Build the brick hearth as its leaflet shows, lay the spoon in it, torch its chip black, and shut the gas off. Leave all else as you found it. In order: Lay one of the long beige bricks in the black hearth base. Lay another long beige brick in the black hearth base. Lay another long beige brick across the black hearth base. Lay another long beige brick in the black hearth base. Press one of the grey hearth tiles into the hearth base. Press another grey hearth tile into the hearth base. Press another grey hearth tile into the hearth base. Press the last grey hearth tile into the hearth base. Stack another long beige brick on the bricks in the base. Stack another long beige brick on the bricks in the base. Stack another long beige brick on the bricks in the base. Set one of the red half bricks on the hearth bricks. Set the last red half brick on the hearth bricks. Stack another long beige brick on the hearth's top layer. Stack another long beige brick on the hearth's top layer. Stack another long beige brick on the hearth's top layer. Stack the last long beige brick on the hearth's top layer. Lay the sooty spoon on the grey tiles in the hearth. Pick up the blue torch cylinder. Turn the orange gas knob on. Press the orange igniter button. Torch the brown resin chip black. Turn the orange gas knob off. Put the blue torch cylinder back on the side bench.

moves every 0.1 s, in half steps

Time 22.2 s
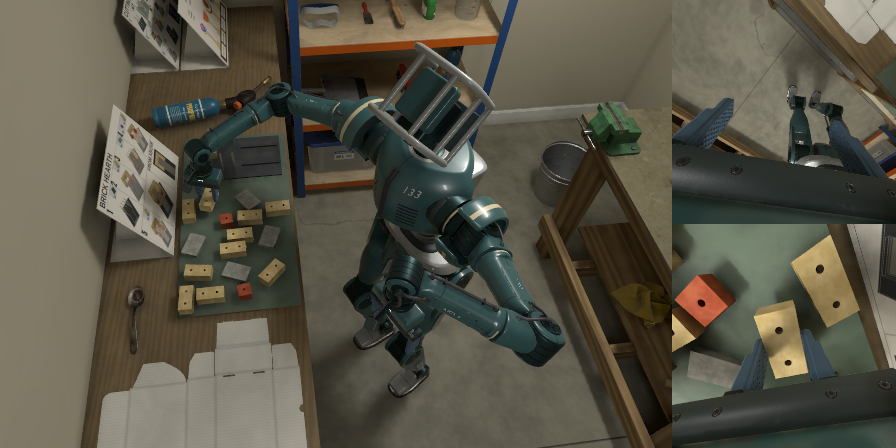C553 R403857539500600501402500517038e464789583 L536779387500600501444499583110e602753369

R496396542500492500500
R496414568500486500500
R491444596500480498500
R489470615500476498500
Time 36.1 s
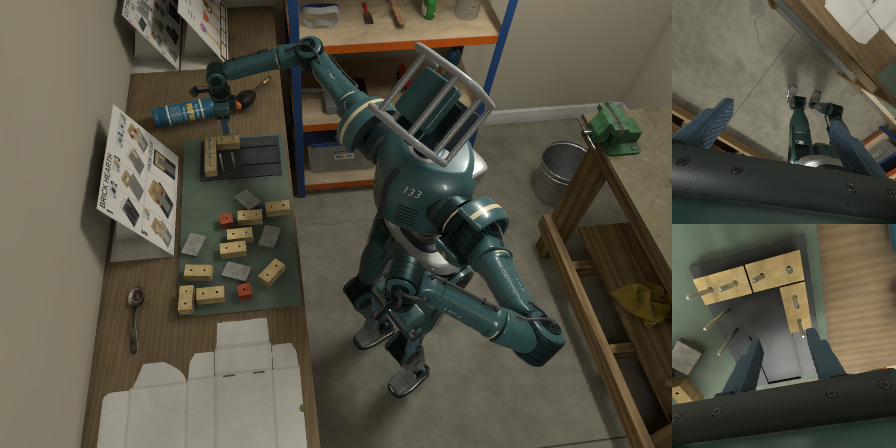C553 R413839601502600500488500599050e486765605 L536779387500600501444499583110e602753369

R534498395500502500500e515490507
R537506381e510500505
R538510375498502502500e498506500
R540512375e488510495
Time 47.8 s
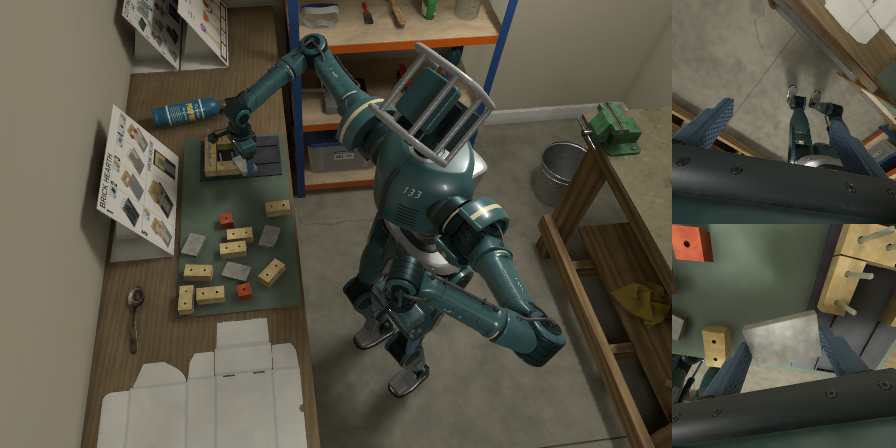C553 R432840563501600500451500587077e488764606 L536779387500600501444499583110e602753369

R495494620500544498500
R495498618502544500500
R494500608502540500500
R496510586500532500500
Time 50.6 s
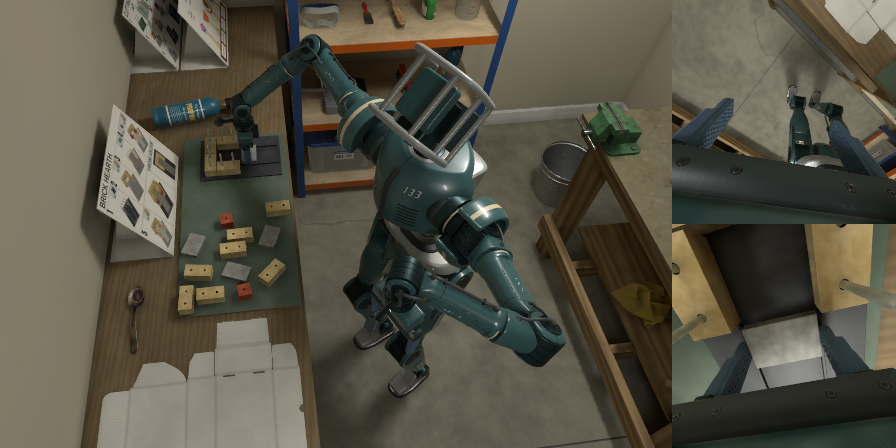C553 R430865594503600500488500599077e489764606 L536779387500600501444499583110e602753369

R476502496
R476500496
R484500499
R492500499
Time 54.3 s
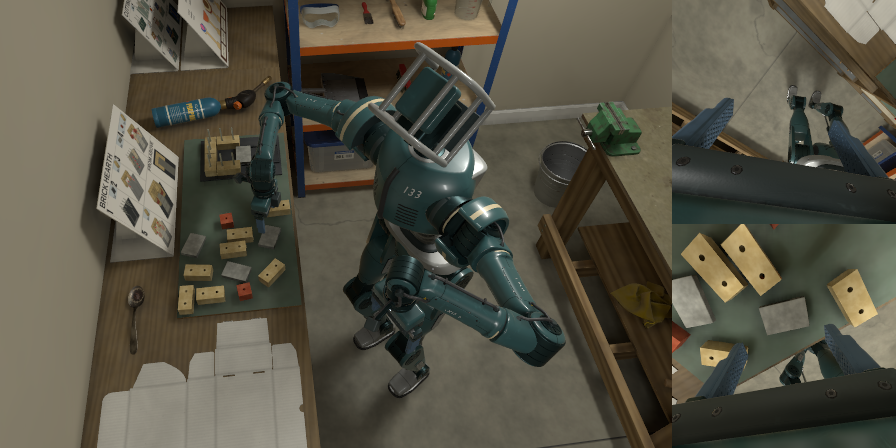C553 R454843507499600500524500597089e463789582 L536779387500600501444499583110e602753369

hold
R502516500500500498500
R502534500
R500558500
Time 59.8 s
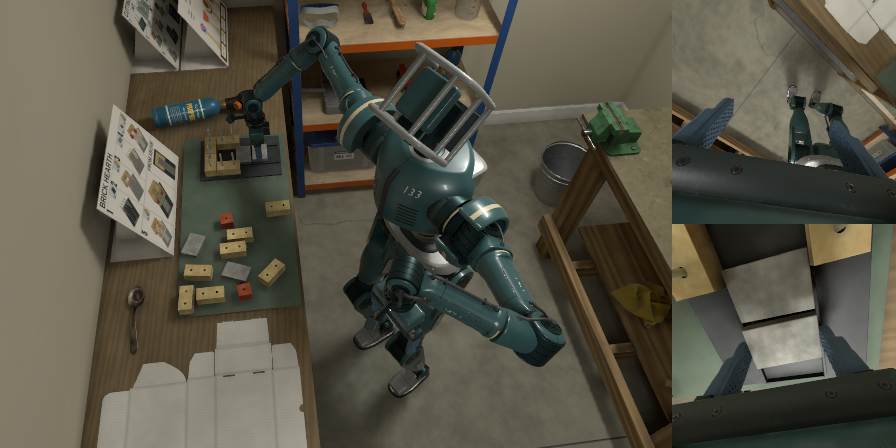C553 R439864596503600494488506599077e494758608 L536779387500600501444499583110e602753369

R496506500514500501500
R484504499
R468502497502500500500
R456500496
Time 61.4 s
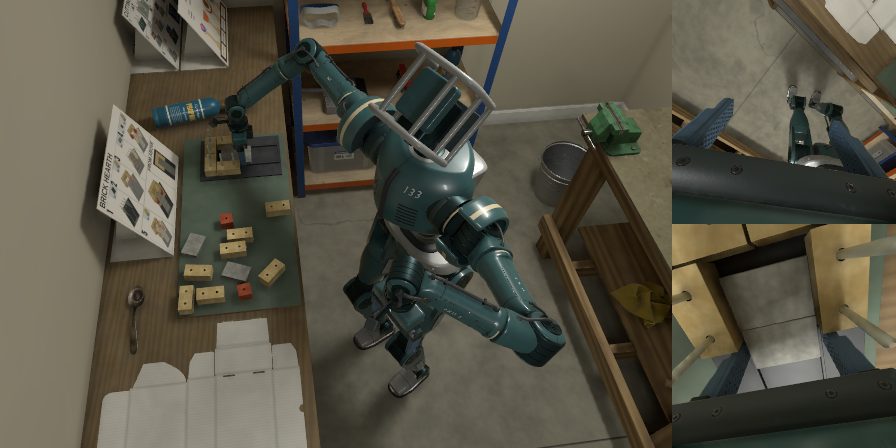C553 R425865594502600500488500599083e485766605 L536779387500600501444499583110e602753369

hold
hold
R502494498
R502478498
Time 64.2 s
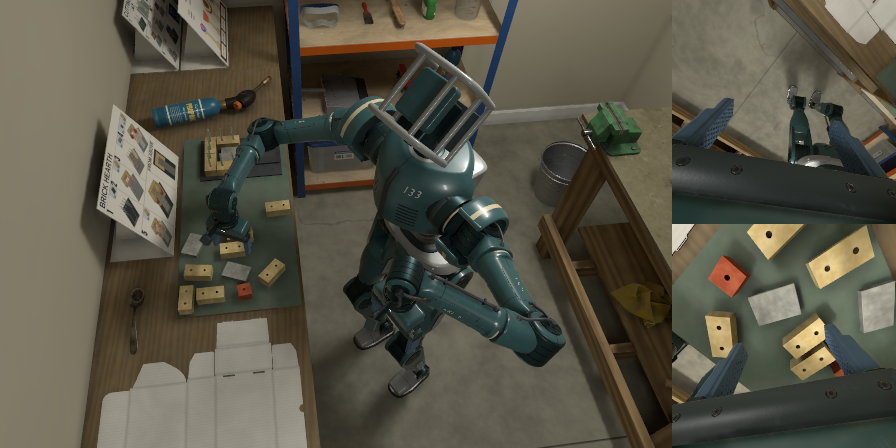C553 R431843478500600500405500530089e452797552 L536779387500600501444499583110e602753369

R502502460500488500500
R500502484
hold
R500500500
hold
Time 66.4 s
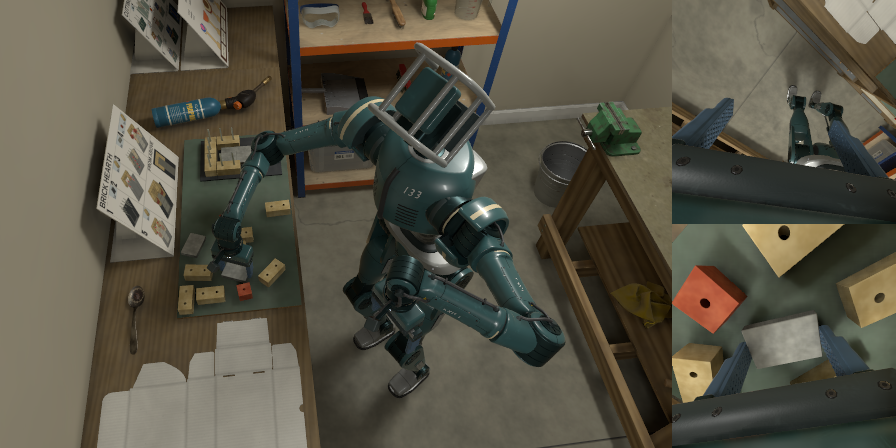C553 R432867475500600500404500527077e455806547 L536779387500600501444499583110e602753369

R500482500
R500464500
R499446510500502500500
R502440524500506500500
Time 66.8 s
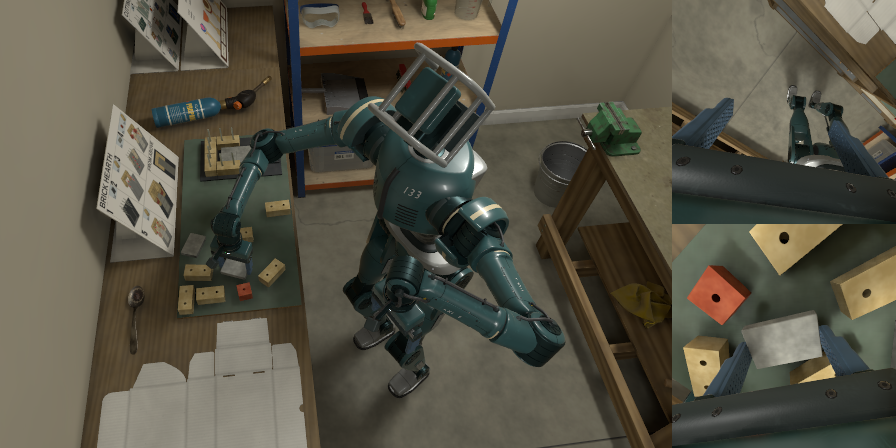C553 R432861475500600500404500528077e454804548 L536779387500600501444499583110e602753369

R503452551500514500500
R507472575500522500500
R509490601500528498500
R509498617500532498500
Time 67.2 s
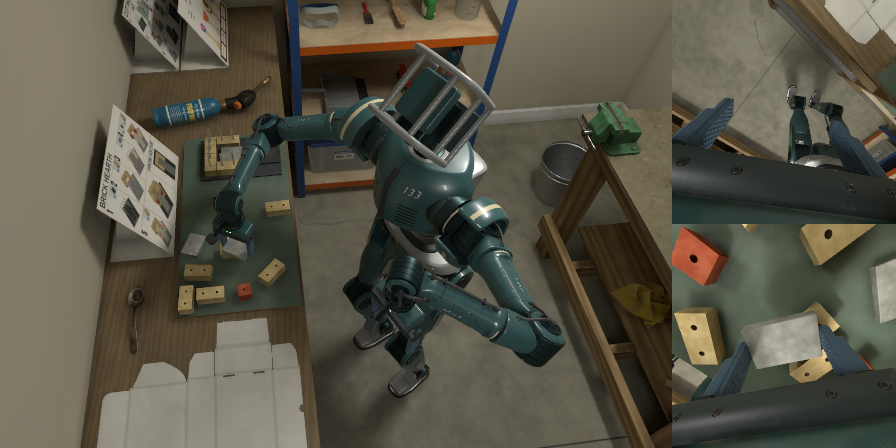C553 R433854490500600500409500541077e456800562 L536779387500600501444499583110e602753369

R508502625502534500500
R510500626502534500500
R511500624500536498500
R508500625500536498500
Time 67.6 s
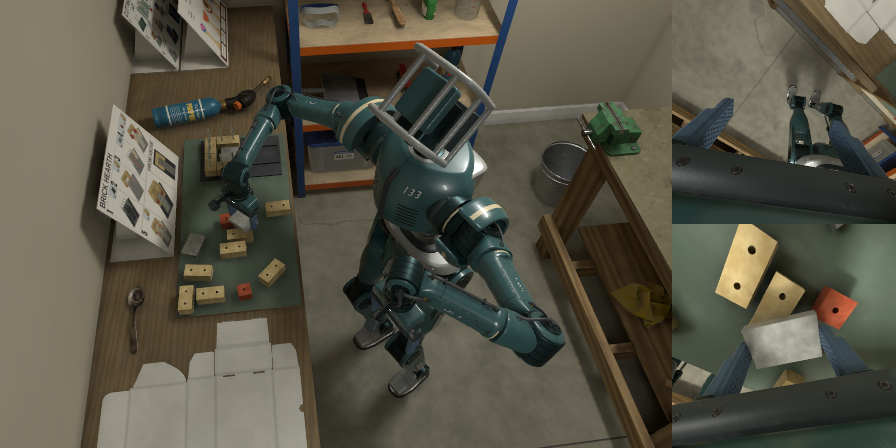C553 R435854513500600501420500560077e465791585 L536779387500600501444499583110e602753369

R508500625500534500500
R509500623500534500500
R511500624500534498500
R508500625500536498500
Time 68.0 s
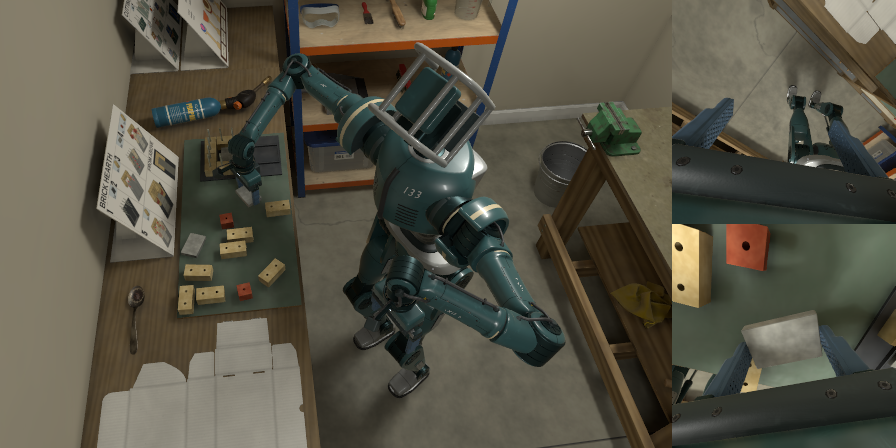C553 R436854543501600500441500581077e478774601 L536779387500600501444499583110e602753369

R508500625502536500500
R508502625502536500500e554434525
R508502625500534500500
R509500623500534500500
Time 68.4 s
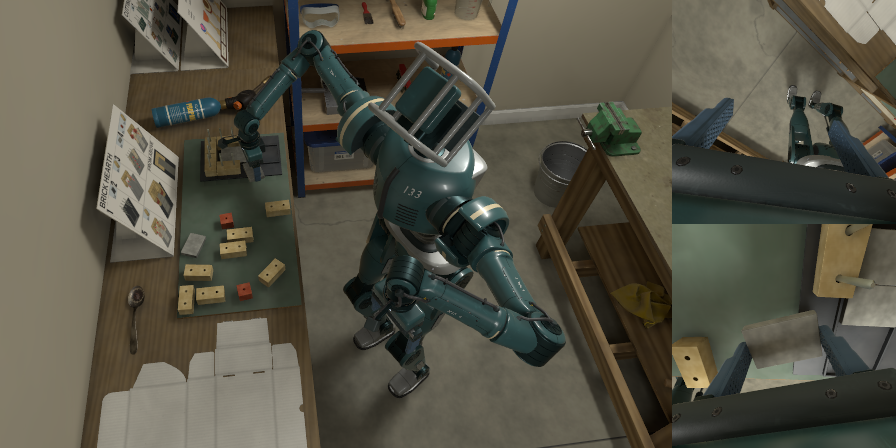C553 R438855566501600501461500592077e490759606 L536779387500600501444499583110e602753369

R509500621500534498500
R508500611500532500500
R506500585502524500500
R503500555502514500500
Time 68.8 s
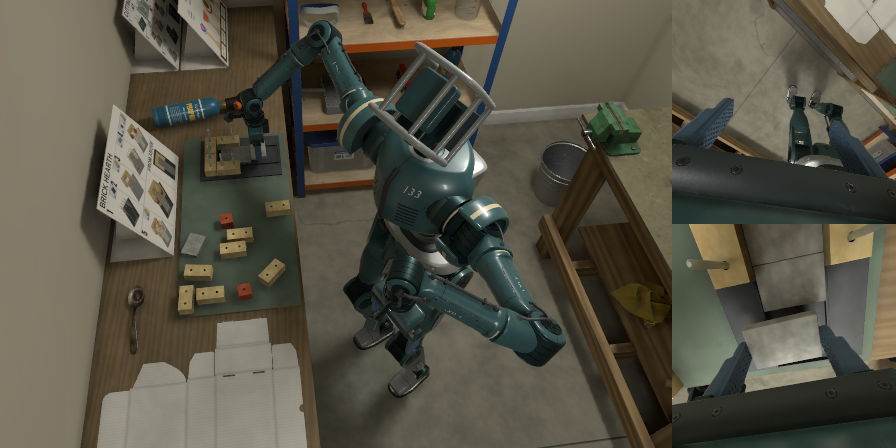C553 R440855592502600500486500599077e496753608 L536779387500600501444499583110e602753369

R500498524
R499498508500502500500
hold
hold
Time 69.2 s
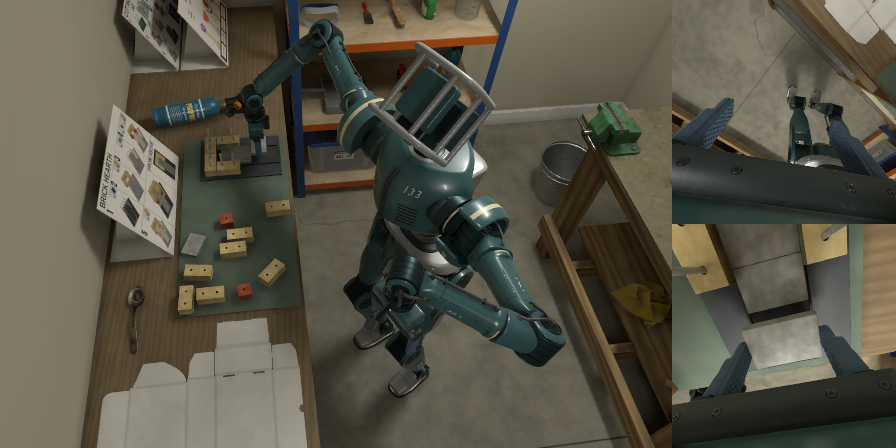C553 R440855596502600500488500599077e497752608 L536779387500600501444499583110e602753369

R500506498498500500500
R500512496494500499500
R502518496490500499500
R502520498488500499500
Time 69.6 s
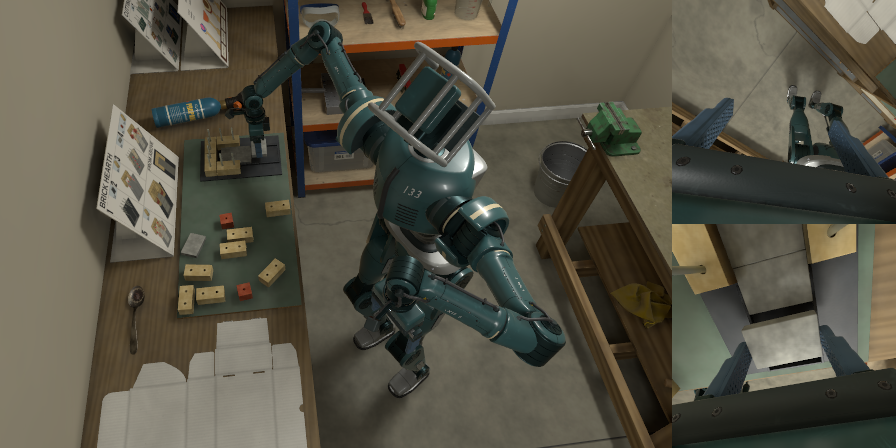C553 R440858595502600495489505599077e496754608 L536779387500600501444499583110e602753369

R502522500486500499500
R500520498488500499500
R498520498
R500520500498500500500
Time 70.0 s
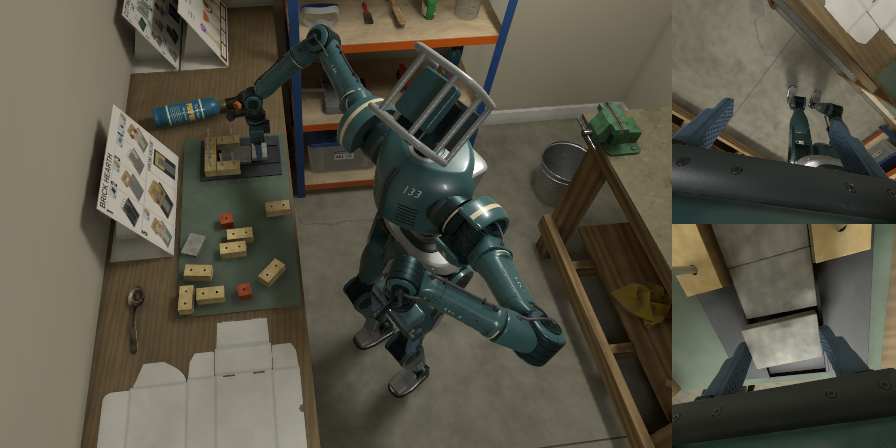C553 R440862595503599489488512599077e495757608 L536779387500600501444499583110e602753369

R502514502
R499506506502500500500
R497502506510500501500
R498504504514500501500
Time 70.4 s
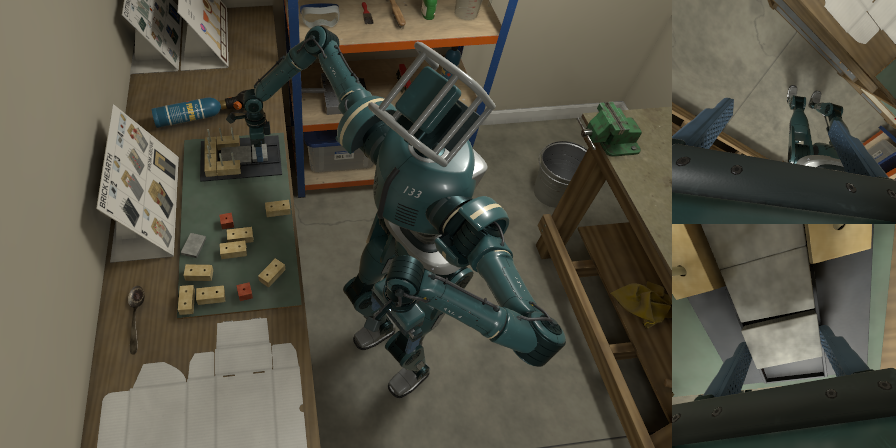C553 R440864596503600493488508599077e494757608 L536779387500600501444499583110e602753369

R500506500516500501500
R498506500514500501500
R486504497
R472502495
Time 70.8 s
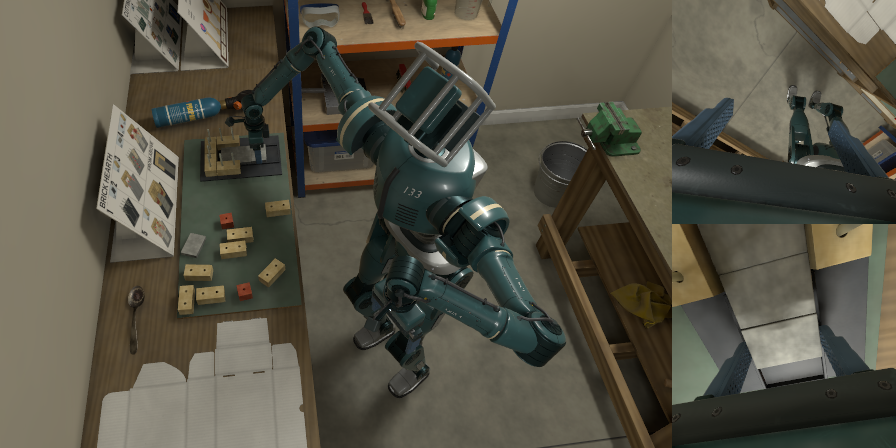C553 R438865595502600500488500599077e492758607 L536779387500600501444499583110e602753369

R472502495
R478502496
hold
hold
hold
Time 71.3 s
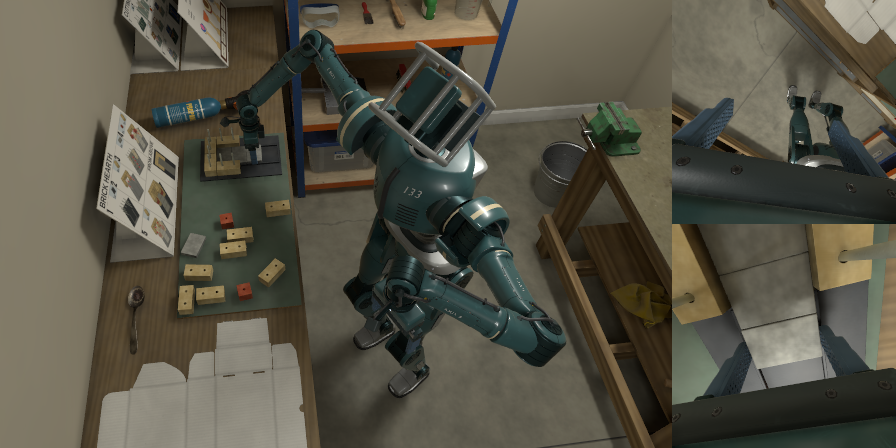C553 R435865595502600500488500599077e490760607 L536779387500600501444499583110e602753369

R498502500500500500512
hold
hold
R500502498
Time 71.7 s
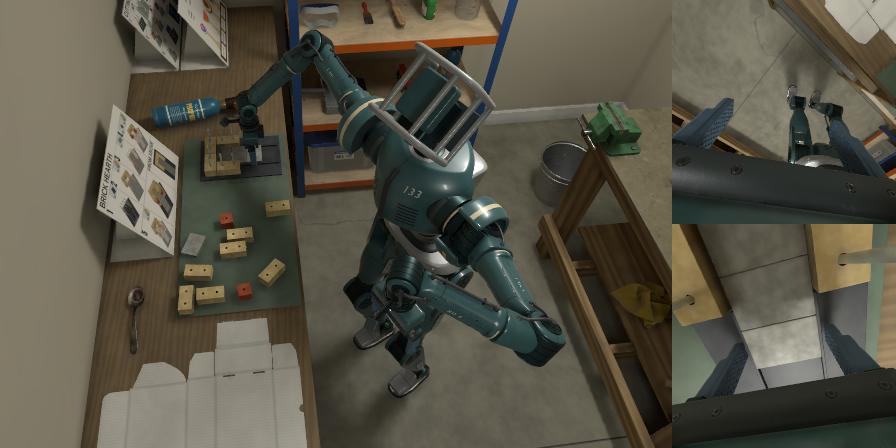C553 R435865595502600500488500599089e490760607 L536779387500600501444499583110e602753369

R500500498
R500486500
R500464500
R502428500
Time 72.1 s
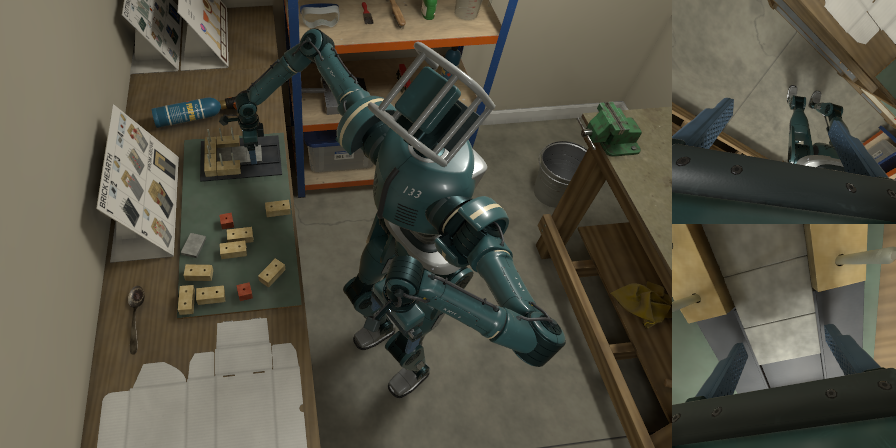C553 R434862595502600500488500599089e491759607 L536779387500600501444499583110e602753369

R502404498
R500402496
R495416487500502500500
R485440466500504500500
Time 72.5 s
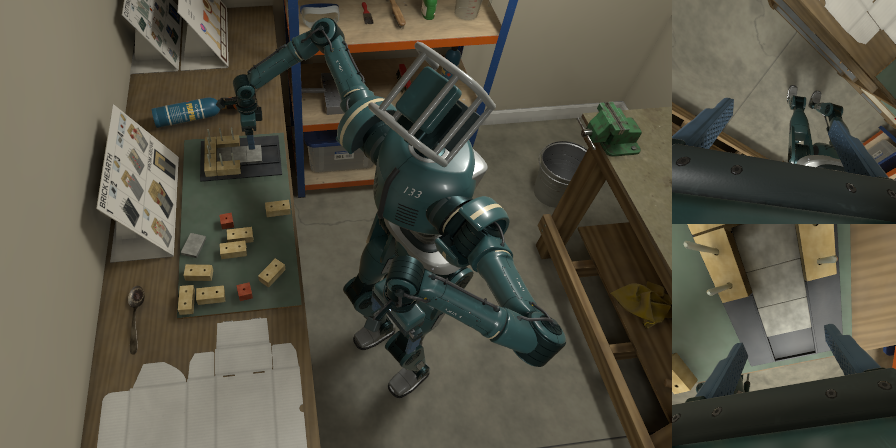C553 R434842594502600500489500599089e498751608 L536779387500600501444499583110e602753369

R477464444500506500500
R466488416500508500500
R457502398500512500500
R454508387500512500500
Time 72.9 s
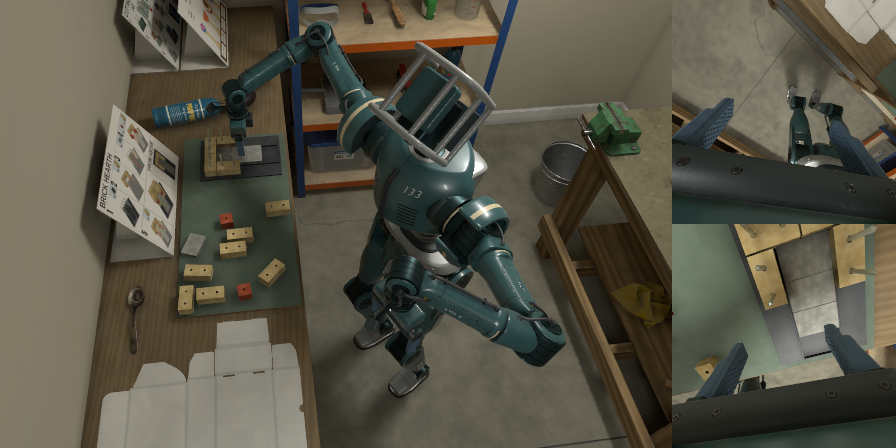C553 R428838577502600500495500600089e491756606 L536779387500600501444499583110e602753369

R453508385500512500500
R453508385500512502500
R453508385500514502500
R452508387500514502500
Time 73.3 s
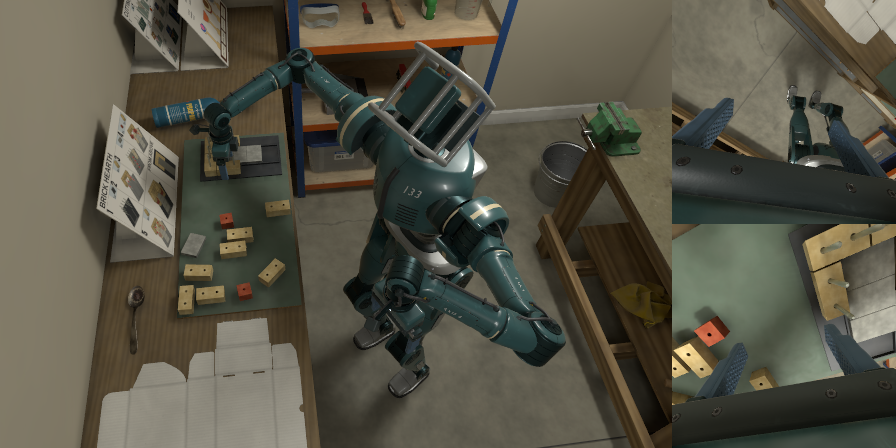C553 R418840553501600501505499600089e476775599 L536779387500600501444499583110e602753369

R453508385498512502500e429582423
R453508385498512502500
R451506385500512502500
R453508385500512502500
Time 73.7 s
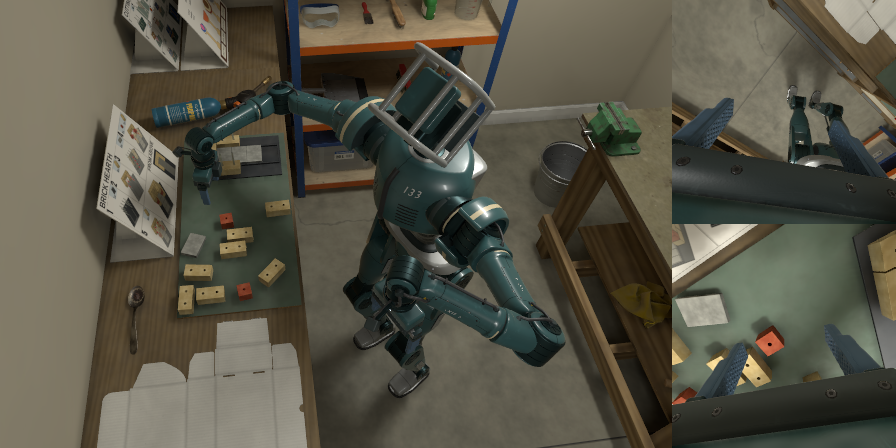C553 R408841529501600500514500599089e462791581 L536779387500600501444499583110e602753369

R453508385500512502500
R454508389500512502500
R457508398500512502500
R469506423500508502500
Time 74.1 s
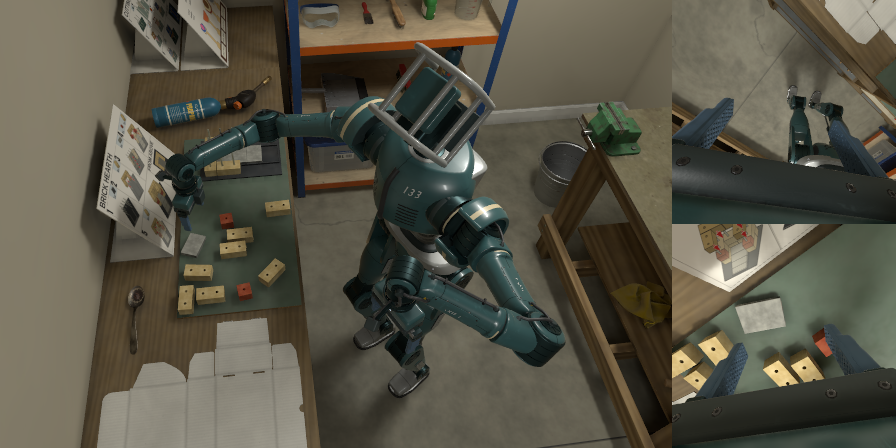C553 R399843505500600501523499597089e453796557 L536779387500600501444499583110e602753369

R480504452500504502500
R490502481
hold
R498502500498500500500
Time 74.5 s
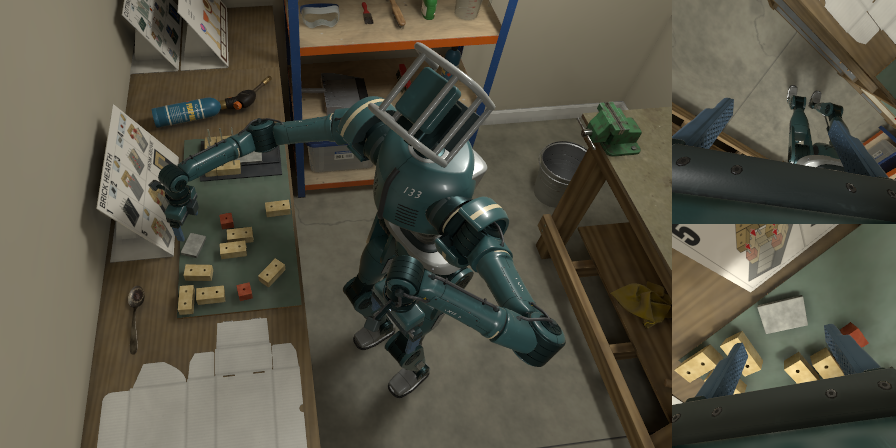C553 R396843499500600501525499597089e451796550 L536779387500600501444499583110e602753369

hold
hold
R500514500
R500532500
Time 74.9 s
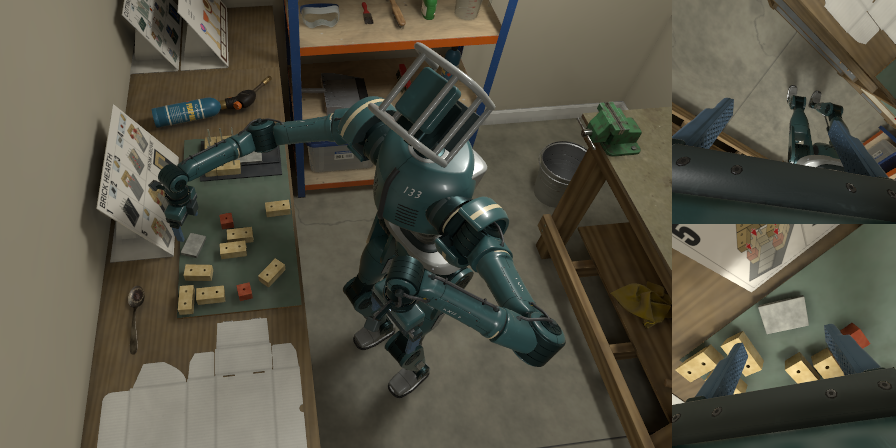C553 R396843498500600500525500597089e451796549 L536779387500600501444499583110e602753369

R502560498
R502580498502500498500
R500584500
R500574500500500500500e507520491
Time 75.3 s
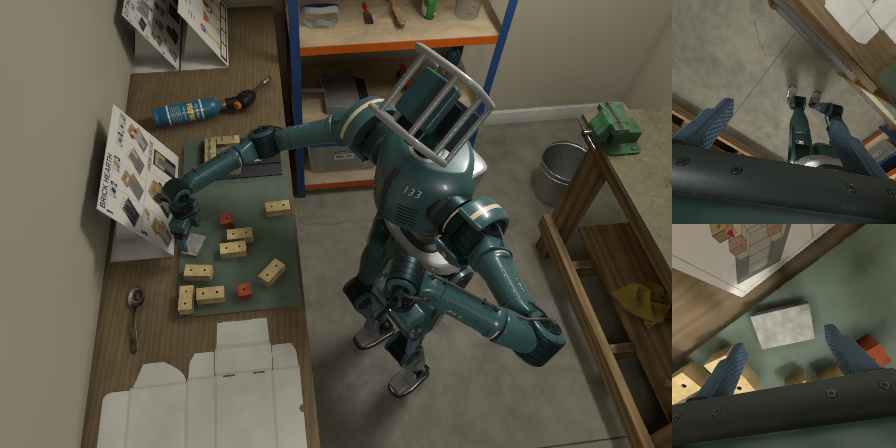C553 R396859498501600501525499597089e453802547 L536779387500600501444499583110e602753369

R500554500
R500536500
R500516500
R500506500
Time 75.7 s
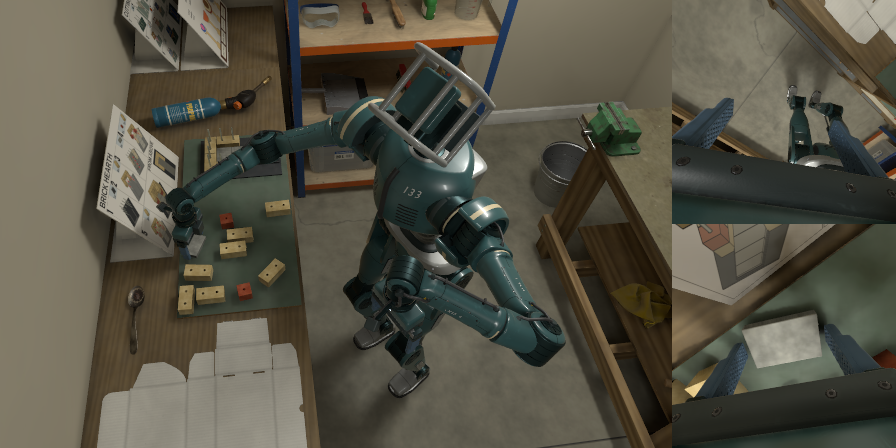C553 R396867498501600500525499597089e454804546 L536779387500600501444499583110e602753369

hold
R500500500500500500478
hold
hold
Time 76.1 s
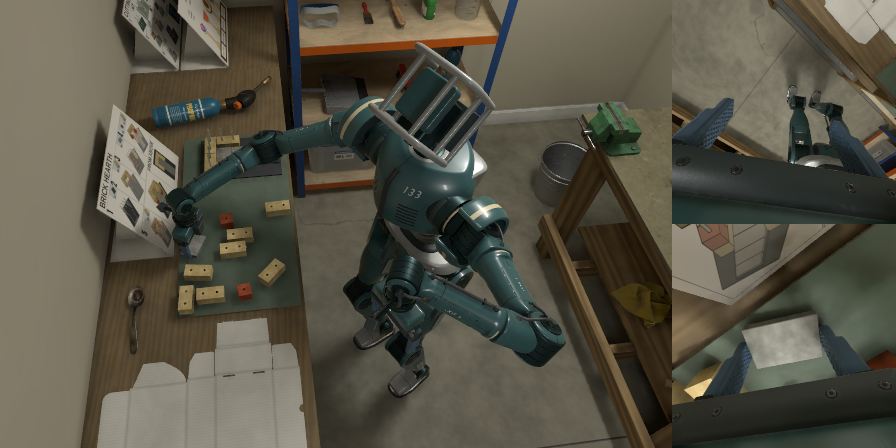C553 R396868498501600500525499597078e454804546 L536779387500600501444499583110e602753369

hold
hold
hold
R500482500
R502462502
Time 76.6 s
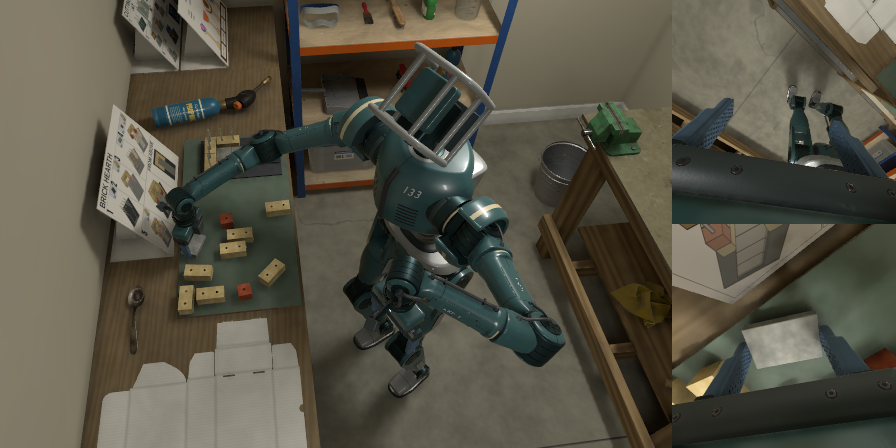C553 R396867498501600501525499597077e454804546 L536779387500600501444499583110e602753369

R505442509
R512438521500498500500
R524452546500494500500
R538474570500492498500
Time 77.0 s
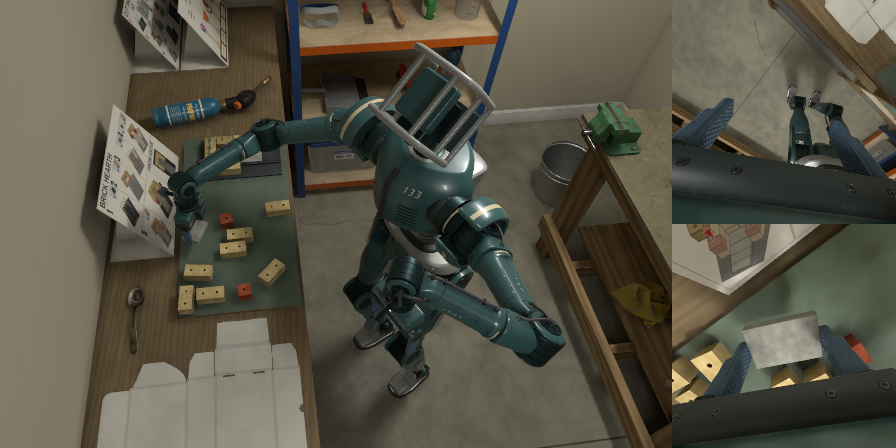C553 R400855505500600500522500598077e454800555 L536779387500600501444499583110e602753369

R550490593500490498500
R558498608500488498500e543474621
R564502614500488498500
R564502614500488498500
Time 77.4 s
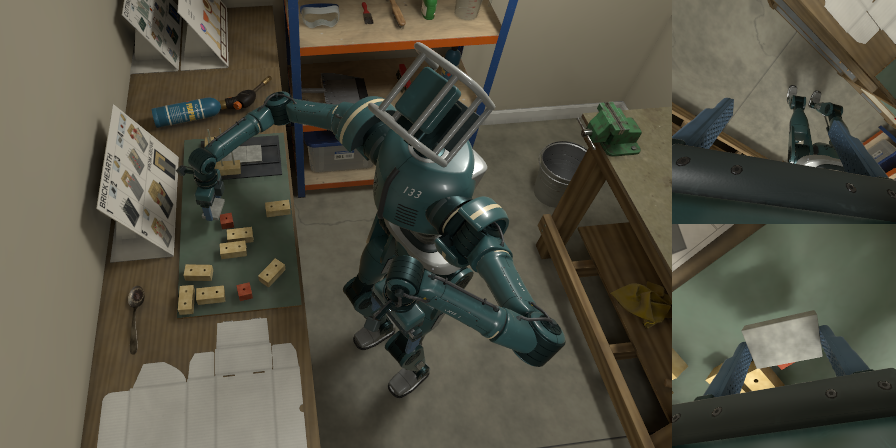C553 R410854525500600500515500599077e462795579 L536779387500600501444499583110e602753369

R562502612500488498500
R562502614500488498500
R562502614500488498500
R562500614500488498500
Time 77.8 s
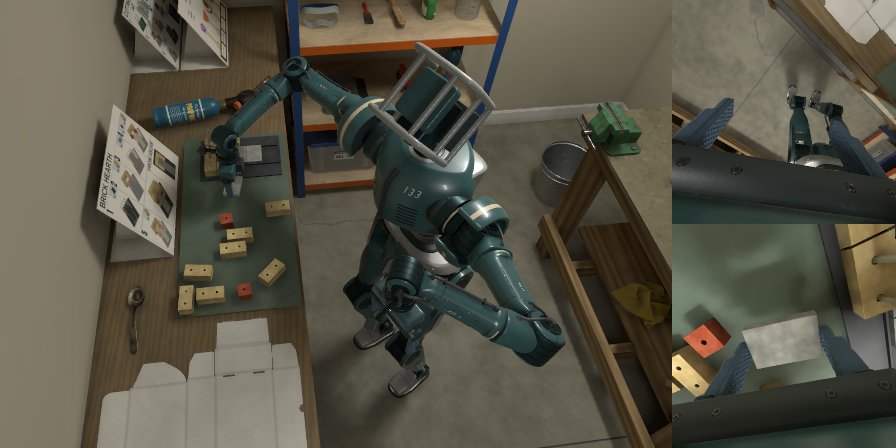C553 R424855552501600500505500600077e476778598 L536779387500600501444499583110e602753369

R562500612500486498500
R560500612500488498500
R560502614500488498500e555410515
R560502614500488500500e555426511
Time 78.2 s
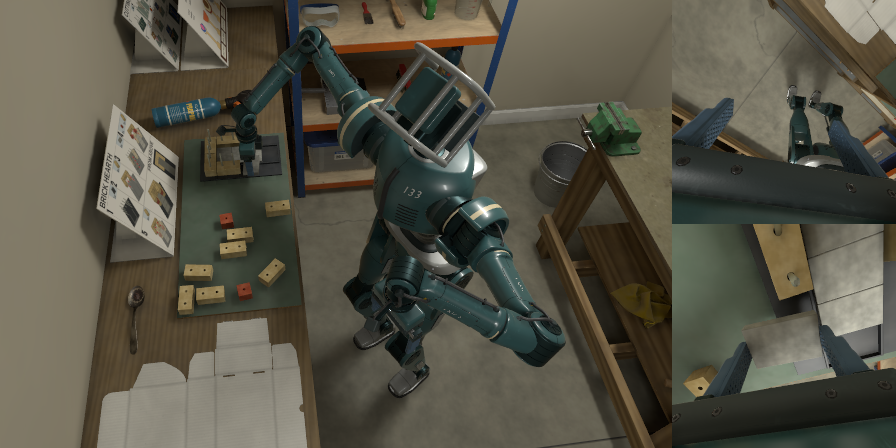C553 R437855576502600500496500600077e488756604 L536779387500600501444499583110e602753369

R558500610500488500500
R555500602500490500500
R543500578502492498500
R528500549502494498500
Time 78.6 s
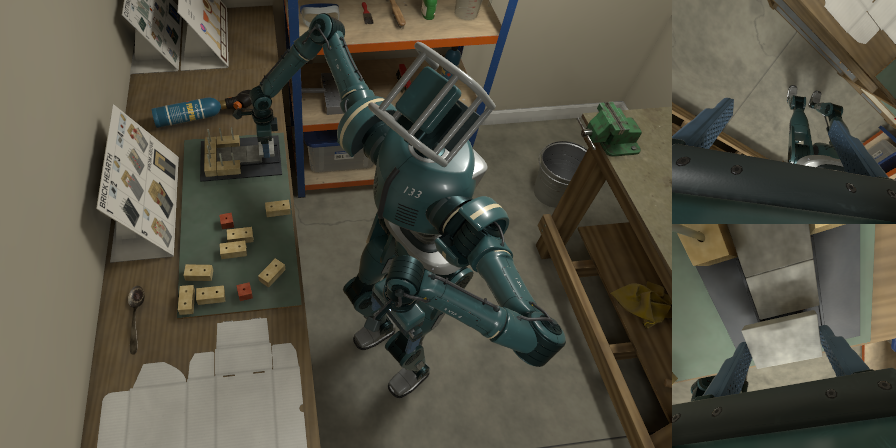C553 R447855595502600500489500599077e497746606 L536779387500600501444499583110e602753369

R512500523
hold
hold
hold
R502506500496500500500
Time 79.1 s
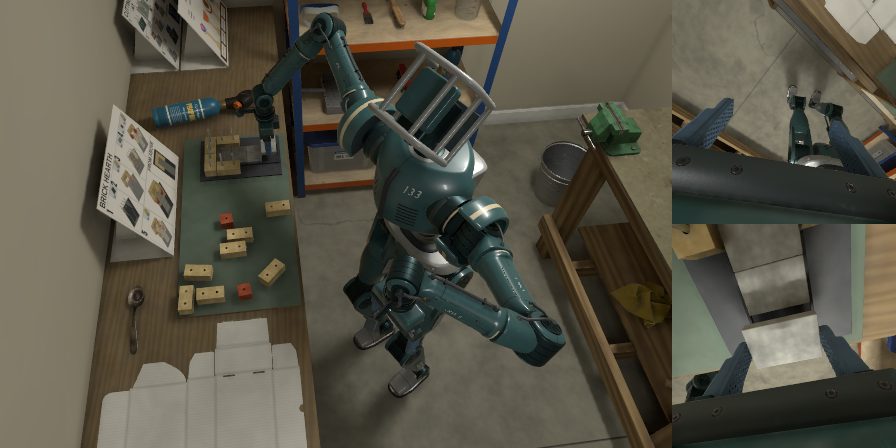C553 R448855596502600501488500599077e498745606 L536779387500600501444499583110e602753369

R502514500492500499500
R502520498490500501500
R504522498488500501500
R504522498488500499500
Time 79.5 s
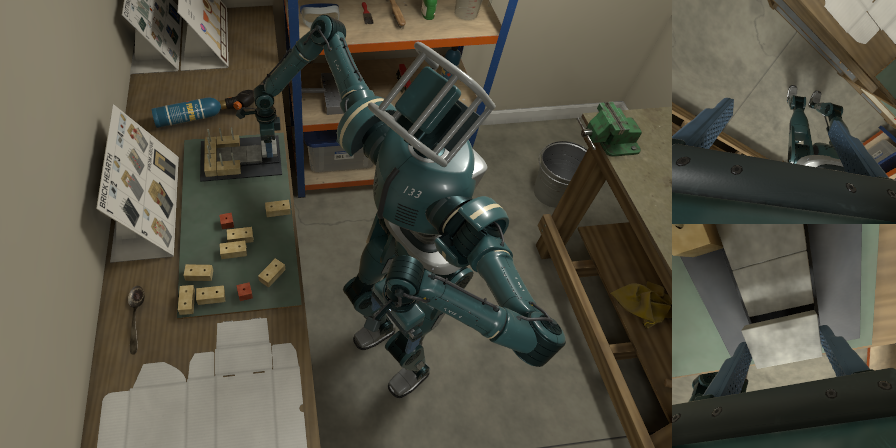C553 R449859596502600494488507599077e498748607 L536779387500600501444499583110e602753369

R502520498488498499500
R498514500
R496508500498500500500
R496508500
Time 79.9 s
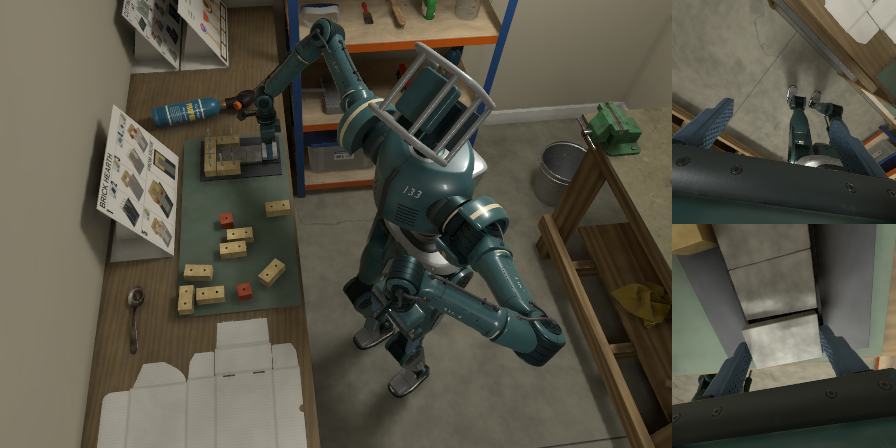C553 R448862596503599488487512598077e498751608 L536779387500600501444499583110e602753369

R498510500
R500508504
R499502506502500500500
R499502506508500501500
